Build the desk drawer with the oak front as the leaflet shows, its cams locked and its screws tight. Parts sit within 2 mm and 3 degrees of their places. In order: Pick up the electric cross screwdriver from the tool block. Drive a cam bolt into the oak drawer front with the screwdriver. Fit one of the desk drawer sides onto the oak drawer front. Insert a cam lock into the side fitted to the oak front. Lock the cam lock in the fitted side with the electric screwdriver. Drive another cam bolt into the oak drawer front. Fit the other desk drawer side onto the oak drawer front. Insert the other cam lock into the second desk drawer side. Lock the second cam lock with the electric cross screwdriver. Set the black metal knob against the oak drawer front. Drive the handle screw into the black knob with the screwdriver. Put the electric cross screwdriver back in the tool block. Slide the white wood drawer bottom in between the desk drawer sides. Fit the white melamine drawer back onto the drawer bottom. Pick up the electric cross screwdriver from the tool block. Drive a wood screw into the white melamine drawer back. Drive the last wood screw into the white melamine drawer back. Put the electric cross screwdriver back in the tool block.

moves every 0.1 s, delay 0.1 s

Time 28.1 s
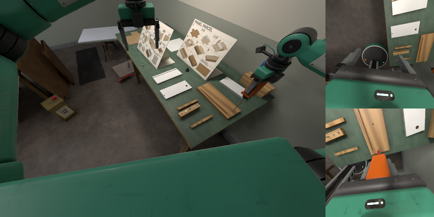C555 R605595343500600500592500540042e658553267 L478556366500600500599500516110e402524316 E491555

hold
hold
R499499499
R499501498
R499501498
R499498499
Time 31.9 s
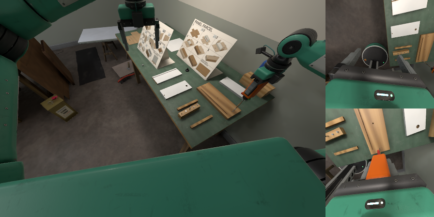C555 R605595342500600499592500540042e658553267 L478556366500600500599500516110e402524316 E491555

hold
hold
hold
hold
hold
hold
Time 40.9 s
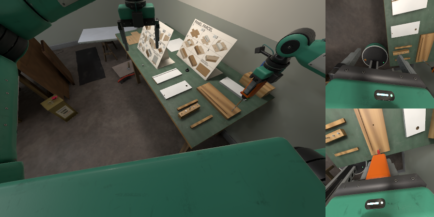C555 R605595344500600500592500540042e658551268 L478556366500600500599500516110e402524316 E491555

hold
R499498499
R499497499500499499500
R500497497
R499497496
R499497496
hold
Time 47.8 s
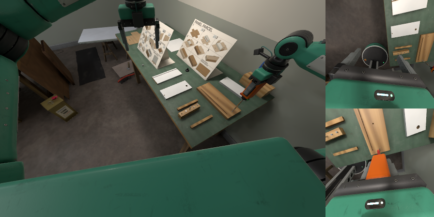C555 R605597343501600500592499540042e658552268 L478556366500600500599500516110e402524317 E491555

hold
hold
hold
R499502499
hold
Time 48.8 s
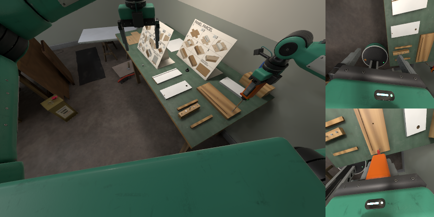C555 R605597343501600500592499540042e658552268 L478556366500600500599500516110e402524317 E491555

hold
R499502499
hold
hold
R499504499
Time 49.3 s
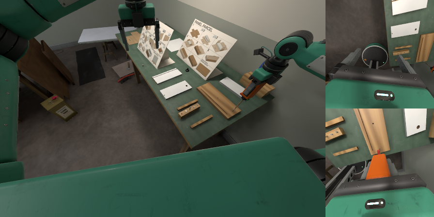C555 R605597343501600500592499540042e658552267 L478556366500600500599500517110e402524317 E491555

R499506499
R499509499
R500511499
R500512500
R500513500
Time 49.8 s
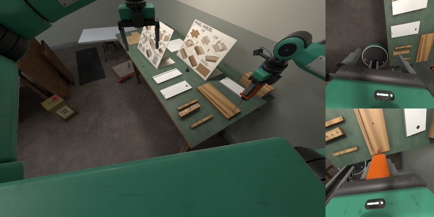C555 R605597343501600500591499540042e658552268 L478556366500600500599500516110e403524317 E491555

hold
hold
R500513499
hold
hold
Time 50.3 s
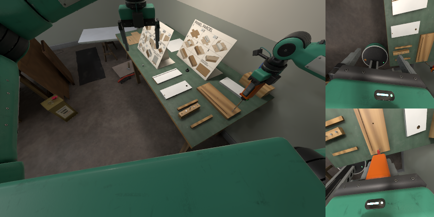C555 R605598343501600500591499541042e658551268 L478556366500600500599500516110e403524317 E491555

R500512499
R500512499
hold
hold
hold
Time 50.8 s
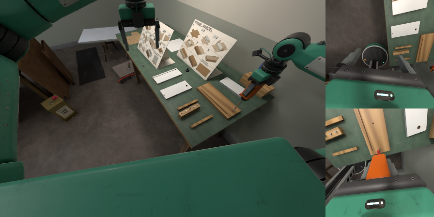C555 R605598343501600500591499541042e658552268 L478556366500600500599500516110e403524317 E491555

hold
hold
hold
R500511499
R500512499
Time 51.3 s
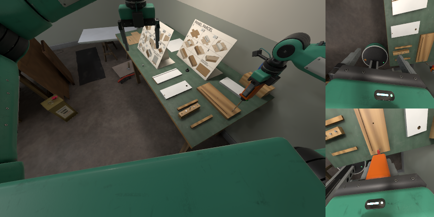C555 R605598343501600500591499542042e658552268 L478556366500600500599500516110e403524317 E491555

R500513499
hold
hold
R500514500
hold
hold
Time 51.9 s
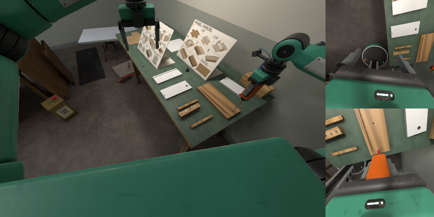C555 R605598344501600500591499542042e658552268 L478556366500600500599500517110e403524317 E491555

R500513499
hold
hold
hold
hold
R500507499
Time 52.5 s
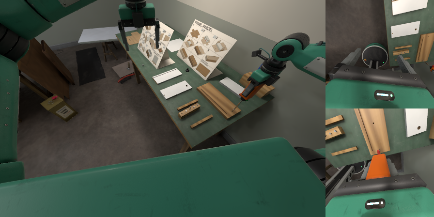C555 R605598344502600500591499542042e658551268 L478556366500600500599500516110e403524317 E491555

R500498499
R500480500
R499464499
R497469498
hold
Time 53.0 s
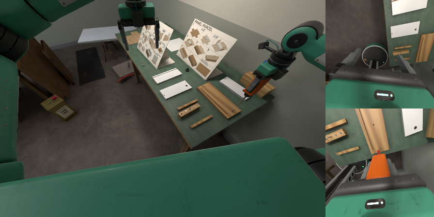C555 R604589343500600500592500540042e657551267 L478556366499600500599501517110e402524316 E491555

R500497499
hold
R501498497501500501500
R504498489507500505500
R507498482514500511500e499581469
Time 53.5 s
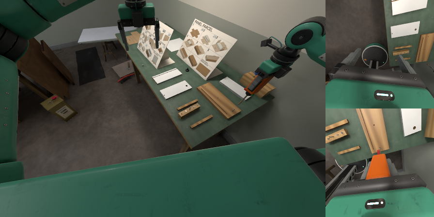C555 R605588342499600502592500540042e658551267 L478556366500600500599500516110e402524316 E491555

R509499478519499517500e490594457
R511498478522499519500e482584448
R511496478525500521500e471579446
R510494479527501522500e459580453
R511493478527500523500e448578462
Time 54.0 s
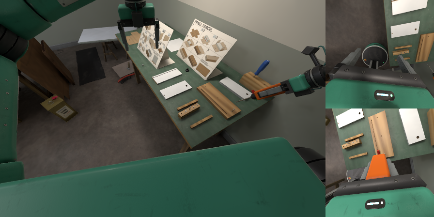C555 R611587332466585540589515543042e650596244 L478556366500600500599500516110e402524316 E491555

R512493477526500522500e444568472
R513494477522500519500
R511495478517500514500
R507496485510500508500
hold
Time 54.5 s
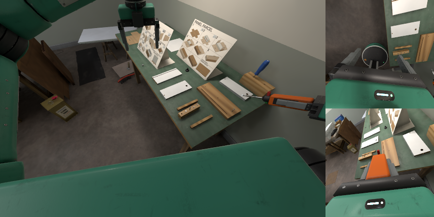C555 R618585320444547568582525551042e623629230 L478556366500600500599500516110e402524317 E491555

hold
hold
hold
B500500499
B500501495
B501502489
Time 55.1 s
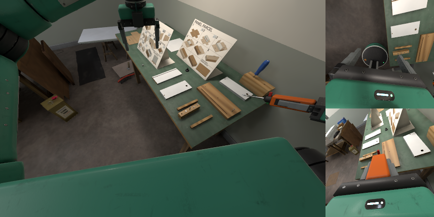C555 R618585320443546568582525551042e621630229 L478556366500600500599500516110e402524317 E491555

B502503482
B502505476
B503506470
B504507463
B504508457
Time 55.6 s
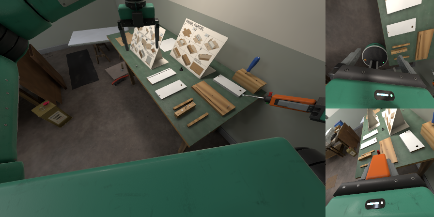C555 R618585320443546568582525551042e621630228 L478556366500600500599500516110e403524318 E491555

B504510451
B505511446
B506511441
B506512436
B506513432
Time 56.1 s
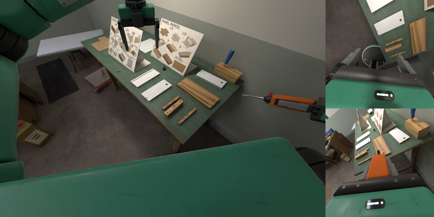C555 R618584320443546568582525551042e622630230 L478556366500600500599500516110e402524317 E491555

B507513428
B508514425
B508515422
B508515418
B508515418
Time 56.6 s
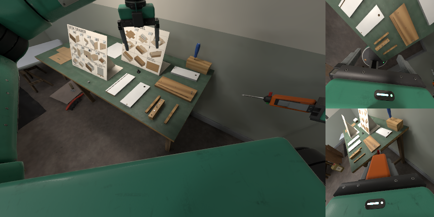C555 R618585320443546568582525551042e621630229 L478556366500600500599500516110e402524316 E491555

B508516415
B508516415
B509516416
B509516415
B508516415
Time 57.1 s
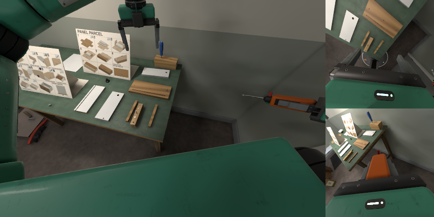C555 R618585320443546568582525551042e621630230 L478556366500600500599500517110e402524317 E491555

B508515416
B508515419
B508515422
B508515423
B507514426
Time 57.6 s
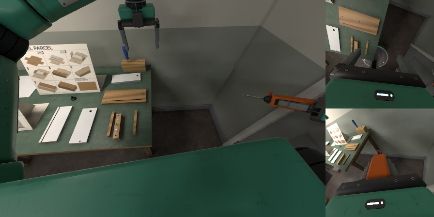C555 R618585320443546568582525551042e621630229 L478556366499600500599501516110e402524317 E491555

B507513430
B506512435
B506511439
B505510445
B505510449
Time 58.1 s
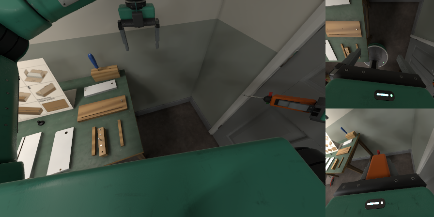C555 R618585320443546568582525551042e621630229 L478556366499600500599500516110e402524317 E491555

B504509455
B504508461
B503506468
B502505474
B501504480
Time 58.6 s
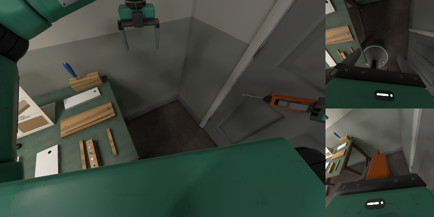C555 R618585320443546568582525551042e621630228 L478556366500600500599500516110e403524318 E491555

B501502486
B501501493
hold
hold
hold
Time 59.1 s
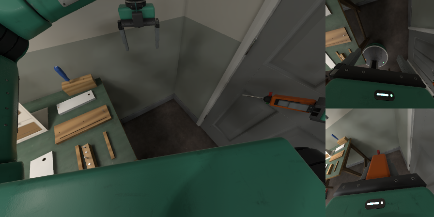C555 R618585320443546568582525551042e621630229 L478556366499600500599501516110e402524316 E491555

hold
hold
L497500500500499499500
L487505505499494497500
L475511511498487494500
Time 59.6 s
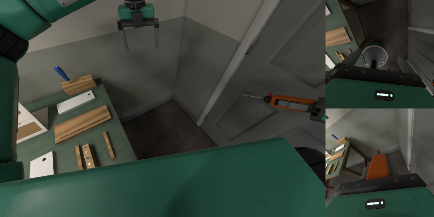C555 R618585320443546568582525551042e621630229 L477557367501600500598499518110e401524317 E491555

L462518517497480491500
L453522520496476489500
L449524519496474489500
L449524517496474490500e465523484
L449525514496474490500e465520480
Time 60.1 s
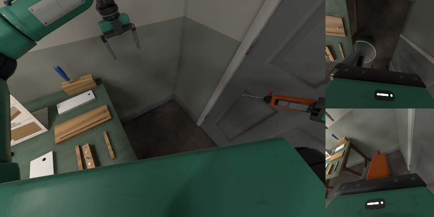C555 R618585320443546568582525551042e622630229 L455568376519598497582486556110e386535311 E491555

L448526512496475491500
L446527510496475492500
L446527507496476492500
L446527504496476492500
L445527502495475493500e475516476
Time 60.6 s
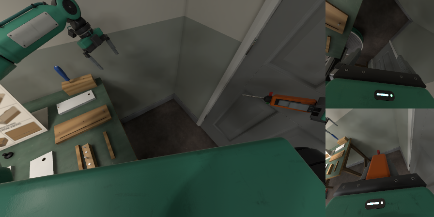C555 R618584320443546568582525551042e622630229 L426583382535594502544481588110e368546300 E491555

L446526499495476493500e476514474
L445527497496476494500e477513473
L446527494496477494500
L446526492496477495500
L445526489496477495500
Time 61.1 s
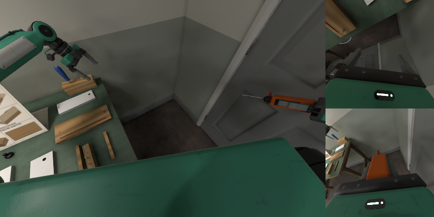C555 R618585320443546568582525551042e622630229 L400596382543590511504486599110e355555285 E491555

L445525487496477495500
L446525484496477495500e484507470
L447525482496478496500e486506471
L447525480496477497500e487505470
L451525480497478497500
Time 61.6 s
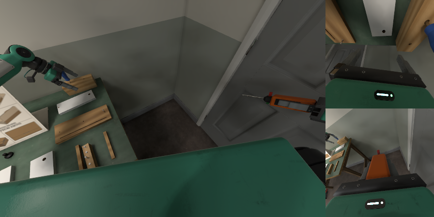C555 R618584320443546568582525551042e622630230 L371611375543587523461495592110e346560268 E491555

L464525484498485498500
L478523490499492499500
L490514495
hold
L501499499
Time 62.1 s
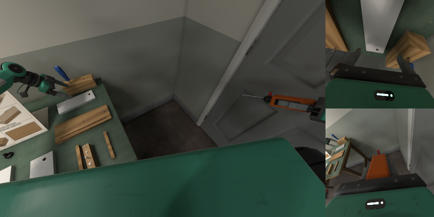C555 R618584320443546568582525551042e622630230 L354623368540587530440500580110e342564259 E491555

hold
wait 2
L501498499
L503498499
hold
hold
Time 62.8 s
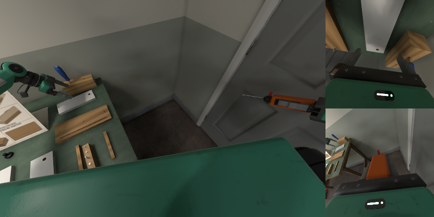C555 R618584320443546568582525551042e622630230 L354623368540587530440500580110e342563259 E491555

hold
L506510495
L511519491500499500500
L508514493
L502504497
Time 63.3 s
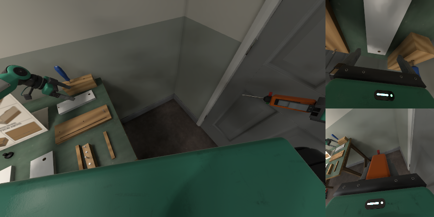C555 R618584320443546568582525551042e622630230 L357627366540587530440500580110e342565258 E491555

hold
hold
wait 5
L500513499
L501526499
L503528500
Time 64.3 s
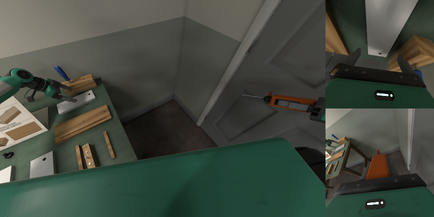C555 R618584320443546568582525551042e622630230 L357631366540587530439500580110e342566258 E491555

L504522502500500500500
L505516503e504505510
L506512503e503502509
L504506502500500500500
hold
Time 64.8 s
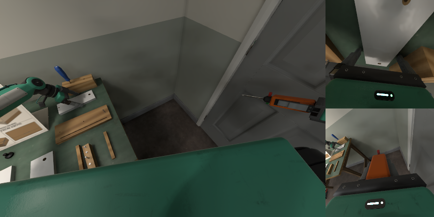C555 R618585320443546568582525551042e622630230 L360643367540587530440500580110e344570261 E491555

hold
L500499499500500500460
L500499499500500500460
L500499499500500500460
L500500499500500500490
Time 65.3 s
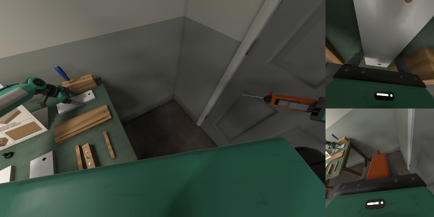C555 R618584320443546568582525551042e622630230 L360643367540587530440500580090e344569261 E491555

L500500499500500500490
L500500499500500500490
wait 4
L501488499
L501476499
L500468500
L501470499
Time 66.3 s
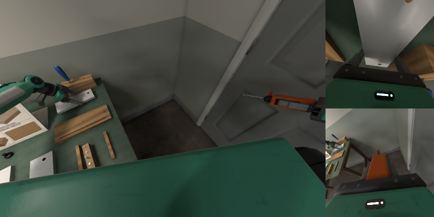C555 R618584320443546568582525551042e622630230 L360638367539587530439500580090e343568260 E491555

L500481499
L500493499
hold
hold
R488496502496500497500
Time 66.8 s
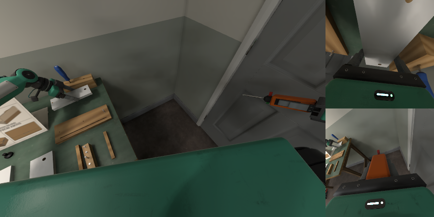C555 R618584320443546568582525551042e622630230 L360631367540587530440500580090e343566259 E491555

R473492506492500493500
R461489509485500487500
R456488510480500484500
R457489509479500482500
R463490507480499483500e549425545
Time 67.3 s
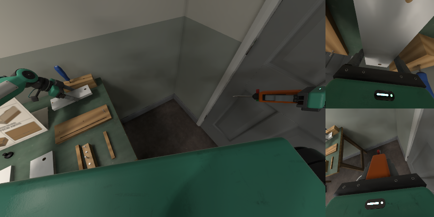C555 R603581324453569556586521546042e638615235 L360631367540587530440500580090e343566259 E491555

R468490505481500484500e540419549 L500498499
R470490504482500485500
R471490504483500486500
R472489505484500487500
R471488505485500488500
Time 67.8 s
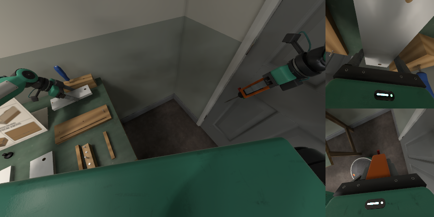C555 R585577328478594526591510541042e658569259 L360631367540587530440500580090e342565259 E491555

R470487506486500488500
R471488506488500490500
R473489505491500493500
R481491504495500496500
R493494501498500499500
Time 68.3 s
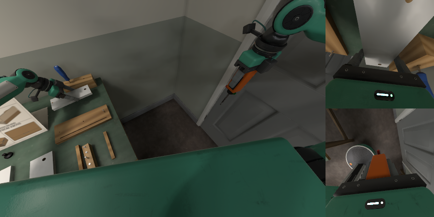C555 R569572331499600502592500540042e649522280 L360631367540587530439500580090e343565259 E491555

R500497499
hold
hold
hold
hold
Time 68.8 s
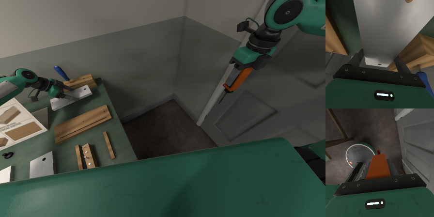C555 R567571331500600500592500540042e647518282 L360631367540587530440500580090e342565259 E491555

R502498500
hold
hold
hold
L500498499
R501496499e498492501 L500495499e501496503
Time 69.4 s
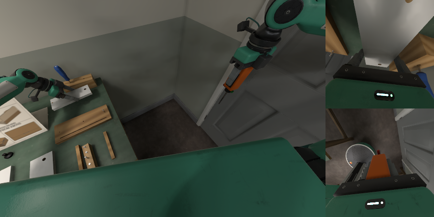C555 R567571332500600500592500540042e647518282 L360631367540587530440500580090e343565259 E491555

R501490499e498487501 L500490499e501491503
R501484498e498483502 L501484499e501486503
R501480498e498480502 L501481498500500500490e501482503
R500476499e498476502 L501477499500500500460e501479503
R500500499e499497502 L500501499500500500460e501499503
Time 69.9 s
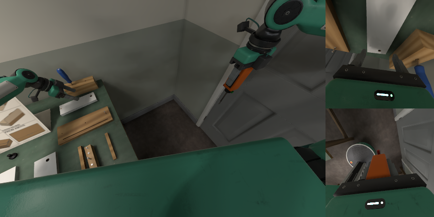C555 R568571331500600500592500540042e647518282 L360631367540587530440500580076e343565259 E491555

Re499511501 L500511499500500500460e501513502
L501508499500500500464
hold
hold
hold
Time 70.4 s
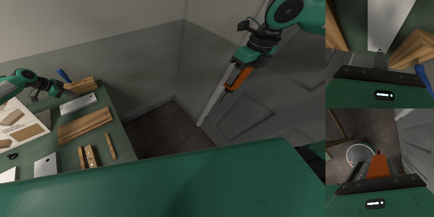C555 R567571331500600500592500540042e647517282 L360630367540587530440500580000e343565258 E491555

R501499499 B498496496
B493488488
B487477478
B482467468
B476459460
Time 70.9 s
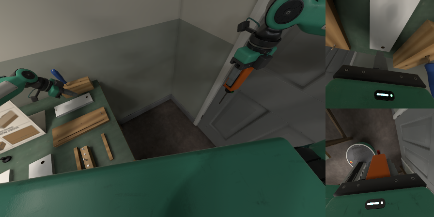C555 R568571331500600500592500540042e649518281 L361631367540586530440500580000e344565258 E491555

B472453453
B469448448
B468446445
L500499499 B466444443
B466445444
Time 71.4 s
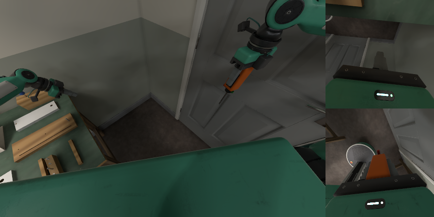C555 R568571331500600500592500540042e647518281 L360631367540587530440500580000e343565258 E491555

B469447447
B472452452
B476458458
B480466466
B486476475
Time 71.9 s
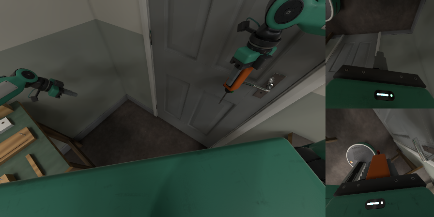C555 R567571332499600500592501540042e646518282 L360630367539587530440500580000e342565259 E491555

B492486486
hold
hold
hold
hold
